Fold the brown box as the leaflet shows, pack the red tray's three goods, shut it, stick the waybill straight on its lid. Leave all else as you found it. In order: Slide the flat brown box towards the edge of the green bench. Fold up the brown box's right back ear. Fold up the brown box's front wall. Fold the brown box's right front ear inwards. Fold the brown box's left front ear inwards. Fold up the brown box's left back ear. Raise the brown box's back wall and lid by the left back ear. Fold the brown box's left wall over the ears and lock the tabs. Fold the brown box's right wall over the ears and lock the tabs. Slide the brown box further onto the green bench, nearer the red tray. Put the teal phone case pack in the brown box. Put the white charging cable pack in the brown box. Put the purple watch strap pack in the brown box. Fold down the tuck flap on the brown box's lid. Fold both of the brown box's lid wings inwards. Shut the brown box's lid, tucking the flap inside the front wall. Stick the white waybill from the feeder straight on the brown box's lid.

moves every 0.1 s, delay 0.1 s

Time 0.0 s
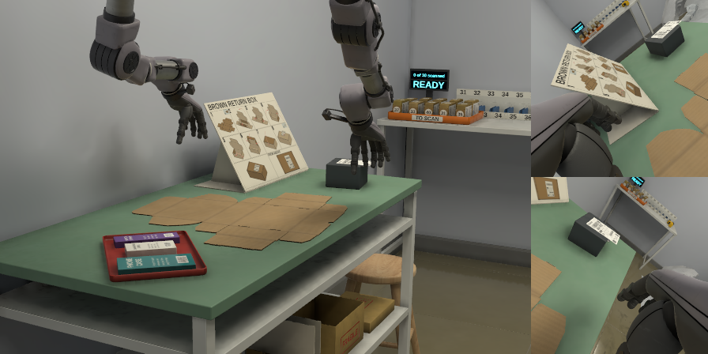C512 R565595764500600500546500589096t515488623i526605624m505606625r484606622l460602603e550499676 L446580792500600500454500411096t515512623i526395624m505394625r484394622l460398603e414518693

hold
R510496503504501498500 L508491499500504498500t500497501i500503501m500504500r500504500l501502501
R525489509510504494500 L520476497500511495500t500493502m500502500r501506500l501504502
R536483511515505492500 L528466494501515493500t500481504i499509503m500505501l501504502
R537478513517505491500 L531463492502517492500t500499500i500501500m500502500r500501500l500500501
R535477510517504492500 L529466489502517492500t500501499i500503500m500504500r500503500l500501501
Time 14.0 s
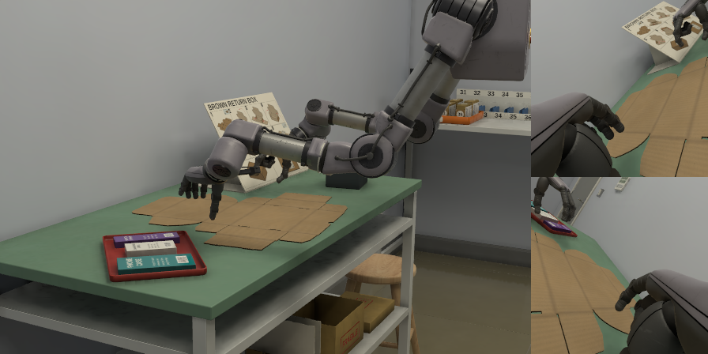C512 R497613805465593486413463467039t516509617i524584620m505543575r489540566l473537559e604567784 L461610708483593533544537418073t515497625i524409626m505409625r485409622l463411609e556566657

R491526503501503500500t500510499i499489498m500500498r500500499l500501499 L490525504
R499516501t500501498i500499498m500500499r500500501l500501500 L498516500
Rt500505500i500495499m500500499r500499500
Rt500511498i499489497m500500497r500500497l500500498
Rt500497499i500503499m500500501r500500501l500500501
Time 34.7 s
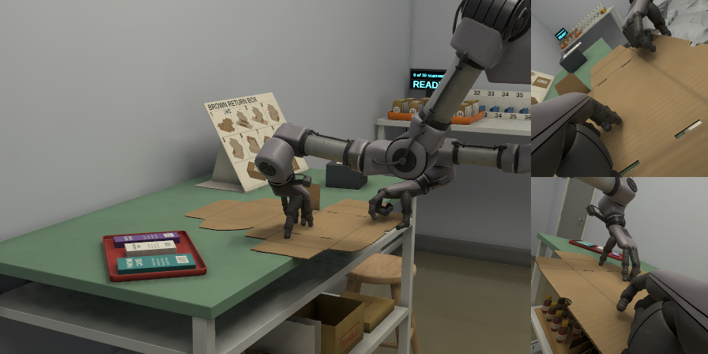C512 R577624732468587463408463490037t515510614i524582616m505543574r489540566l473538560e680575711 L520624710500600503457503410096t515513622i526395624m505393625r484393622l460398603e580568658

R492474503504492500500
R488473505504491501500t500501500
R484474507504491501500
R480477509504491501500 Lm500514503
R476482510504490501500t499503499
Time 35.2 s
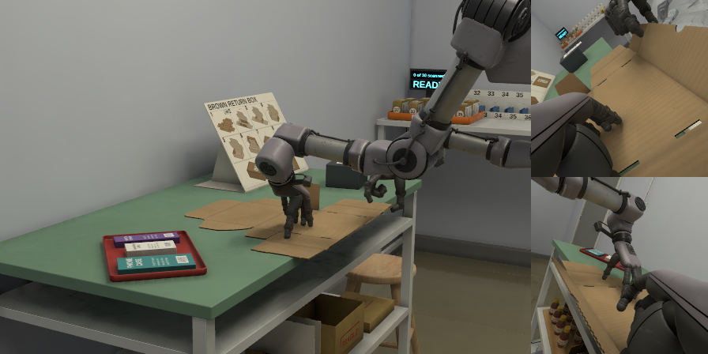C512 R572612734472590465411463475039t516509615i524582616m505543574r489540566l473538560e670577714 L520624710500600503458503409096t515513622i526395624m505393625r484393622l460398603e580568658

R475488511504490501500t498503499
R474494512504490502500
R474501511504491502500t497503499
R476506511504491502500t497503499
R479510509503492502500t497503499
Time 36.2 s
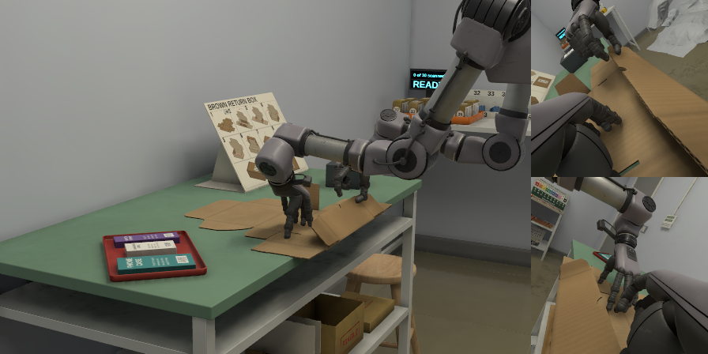C512 R553612742477592468421463451036t517512614i524582616m505543574r489540566l473538560e650578728 L520624710500600504458503409096t515513622i526395624m505393625r484393622l460398603e580568658

Rt495501500
R505499498
R514493493t494501501
R524490488500499500500
R530492485t497499501
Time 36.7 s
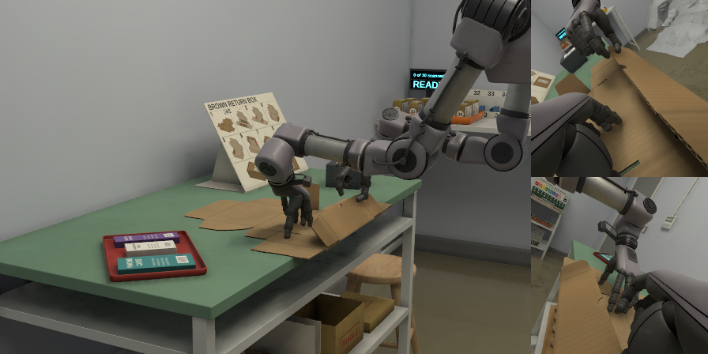C512 R557610740476592468422463451035t513513614i524582616m505543574r489540566l473538560e654578725 L520624710500600504458503410096t515512623i526395624m505393625r484393622l460398603e580568658

R531498484t499498500
R530505484t500498500
R530510491501502501500t501498500
R532512507503508502500t503499500
R534514523505514502500t503500500
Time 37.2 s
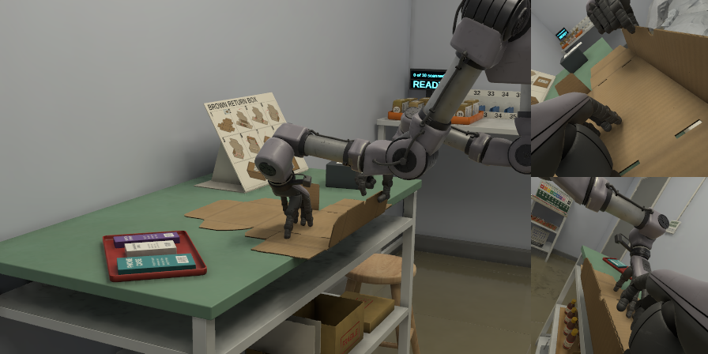C512 R571611734475592470421462452037t512511615i524582616m505543574r489540566l473538560e670578718 L520624710500600503457503410096t515512623i526395624m505393625r484393622l460398603e580568658

R529515536504517501500 Lm500515503
R516517538502515501500t501500500
R500521533501511500500
R488519523500506500500
R483509517500500500500
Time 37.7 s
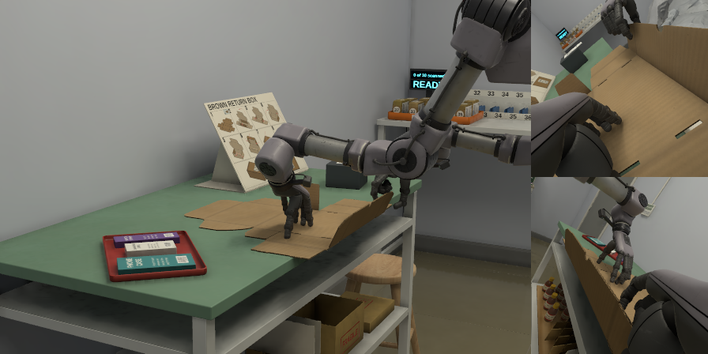C512 R578619752467593481412463470037t515511615i524582616m505543574r489540566l473538560e682576730 L520624710500600504458503410096t515513622i526395624m505394625r484393622l460398603e580568658

R480501513501493500500
R475498509501486500500
R471498503500482500500
R469497496499480501500 Lt498495501
R473495490498482502500
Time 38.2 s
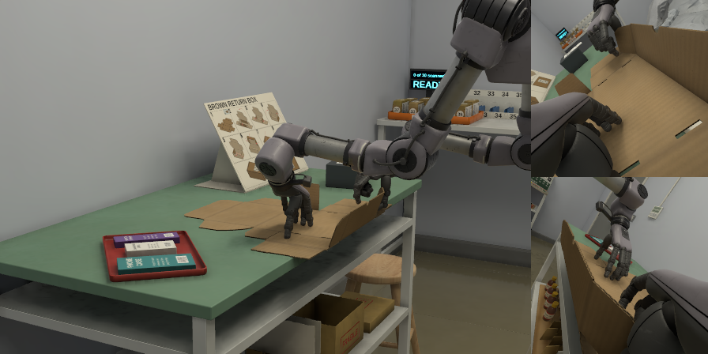C512 R565620756471592475420463453037t516510615i524582616m505543574r489540566l473538560e662578740 L520624710500600504458503410096t515513622i526395624m505394625r484393622l460398603e580568658

R483494487498486502500
R491494486498489502500
R493493486498490502500t500501499
R495492486499490502500
R500490484499490501500t500502499
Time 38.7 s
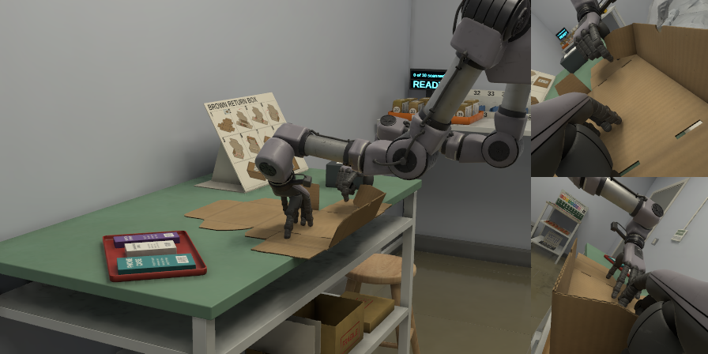C512 R556616749474590466434458437037t515510614i524582616m505543574r489540566l473538560e651577741 L520624710500600504458503409096t515513622i526395624m505394625r484393622l460398603e580568658

R504489481498490501500
R505488480498491501500
R507490478497490501500
R509494474497487501500
R511500472498487501500 Lm500514503
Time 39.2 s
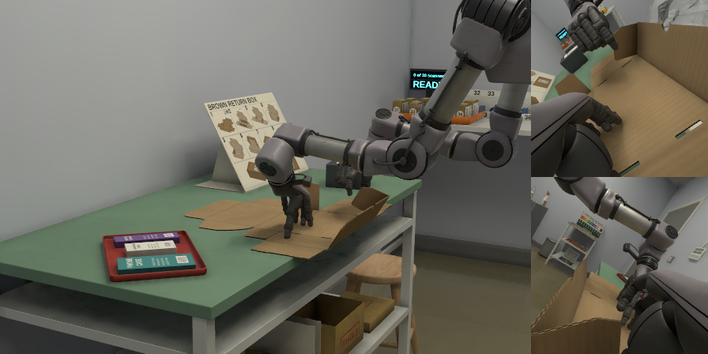C512 R558611739479589459448454428036t515512614i524582616m505543574r489540566l473538560e647577736 L520624710500600504458503409096t515513622i526395624m505394625r484393622l460398603e580568658

R512504475498491501500t500500501
R513506480498495501500
R512507486
R509506490t501500500
R505503494 Lm500513503
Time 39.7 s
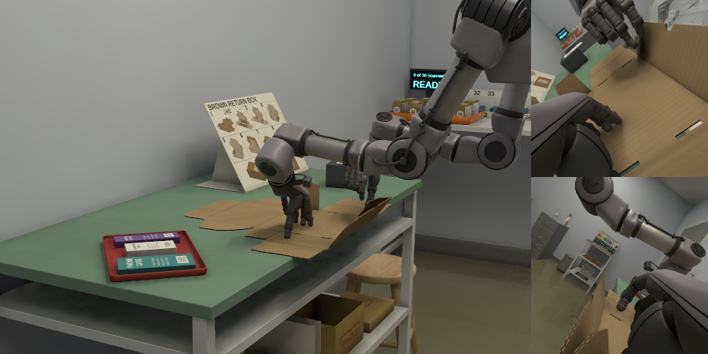C512 R563612729482587455457452424036t515511615i524582616m505543574r489540566l473538560e649578730 L520624710500600504458503410096t515513622i526395624m505394625r484393622l460398603e580568658

hold
Rt501499500
hold
R502500501
R496496507500501499500
R490491515501504498500
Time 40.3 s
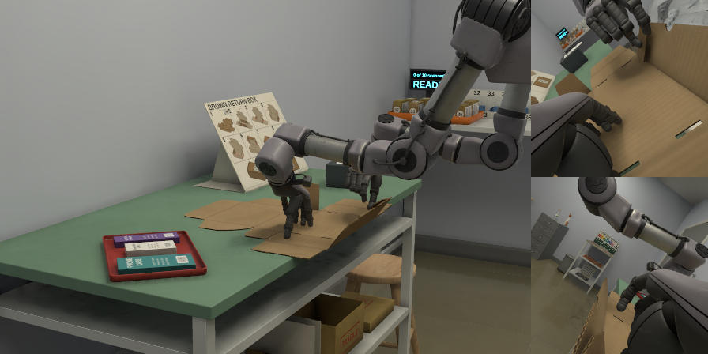C512 R564612728482587455457452424037t515511615i524582616m505543574r489540566l473538560e648578730 L520624710500600504458503409096t515513622i526395624m505394625r484393622l460398603e580568658

R489490526502508498500
R494492534503512497500
R504497538504515497500
R512500535505515497500
R513497527507509496500
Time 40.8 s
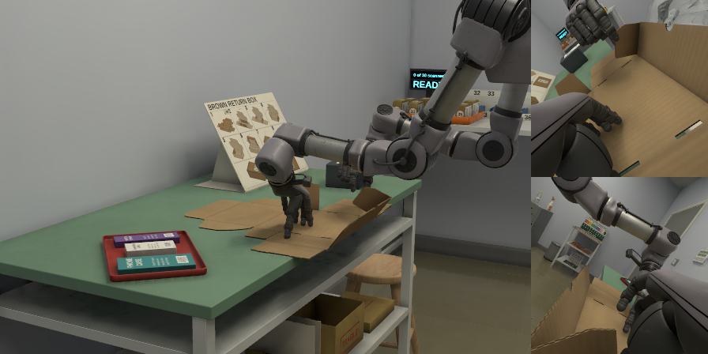C512 R560609744479590463442458431037t516510615i524582616m505543574r489540566l473538560e653578740 L520624710500600504458503410096t515513622i526395624m505394625r484393622l460398603e580568658

R507489518510499495500t499499502i500502502 Lm500513504
R500483510511492494500t499496507i500505507
R499480506511489495500t500498504i500501502
R497478504510487496500t500497504i500502504
R497478502508487497500t500496504i500505505
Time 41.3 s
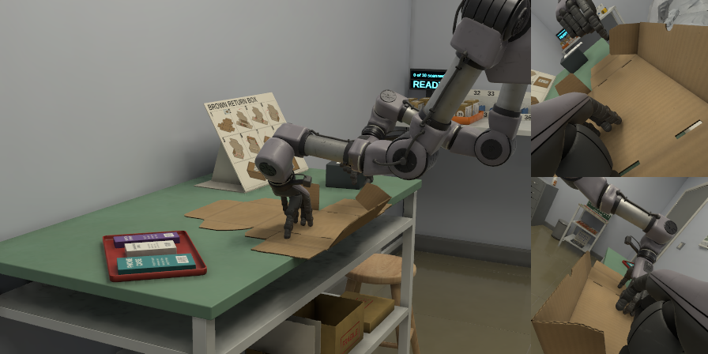C512 R562601752487597478444475421041t515507620i524584620m505543574r489540566l473538560e644576742 L520624710500600504458504409096t515513622i526395624m505393625r484393622l460398603e580568658

R498485500505491498500t500493504i501509505 Lm500513503
Rt500492503i501507503
R502500499
hold
hold
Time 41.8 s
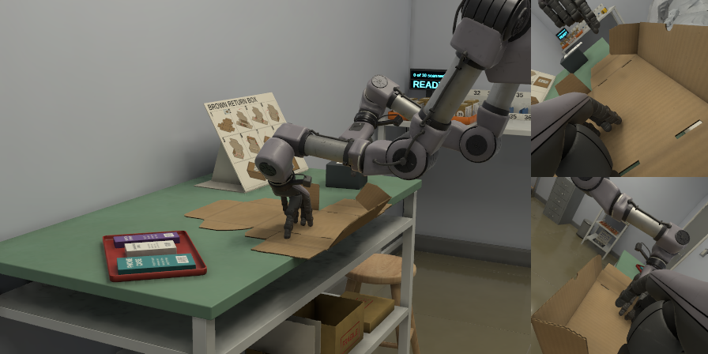C512 R561596753491598483452481414057t515498625i525595626m505543574r489540566l473538560e639575741 L520624710500600504458504410096t515513622i526395624m505394625r484393622l460398603e580568658

hold
hold
R501501499
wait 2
R502501500
Lt499495501
hold
Rt500499500i500502500m500500503r500500501
Rt500496500i500505500m500504520r500499512l500498503
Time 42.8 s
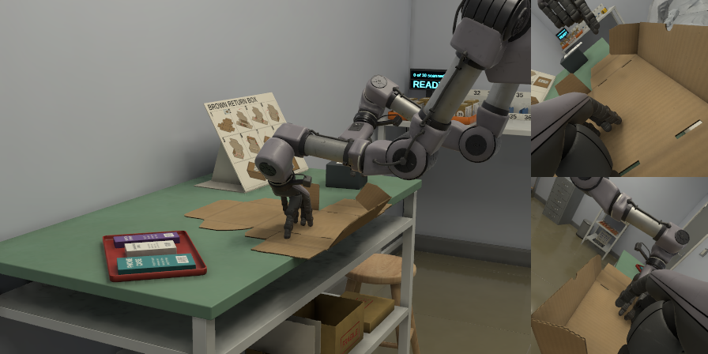C512 R560596753491598483452481414057t515498625i525595626m505543574r489540566l473538560e638575741 L520624710500600504458504410096t515513622i526395624m505394625r484393622l460398603e580568658

Rt500493499i501508499m500525542r500508536l501497523
Rt500492499i501508499m500549545r497542553l496521545
Rm500557529r496559542l489558540
Rm500535508r495554518l487564518
Rm500519500r498526501l491541499
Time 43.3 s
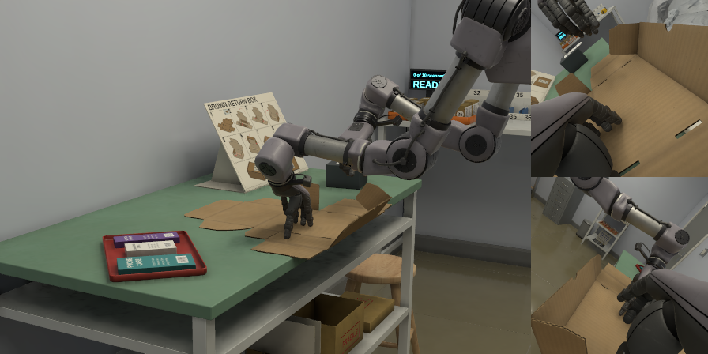C512 R560596753491598483452481414096t515489623i526604625m505596626r486586623l466574610e638575741 L520624710500600504458503410096t515512622i526395624m505393625r484393622l460398603e580568658

Rm500507499r499513498l497516495 Lm500513503
Rl499505498
R502503499i500502499
R502515499503500499500 Lm500513502
R502530498506500497500
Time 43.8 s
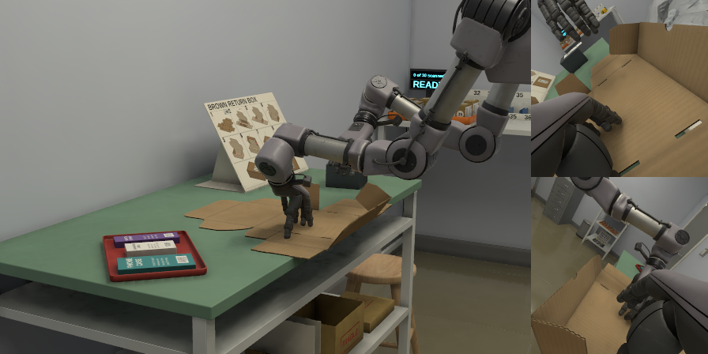C512 R560597753491598483452481414096t515488623i526603625m505606625r484606622l460602603e638575740 L520624710500600504457503410096t515513622i526395624m505394625r484393622l460398603e580568658

R502539498507500495500
R501540498508499495500
R501540498508499496500
R501538498508500496500
R502532498 Lm500513504
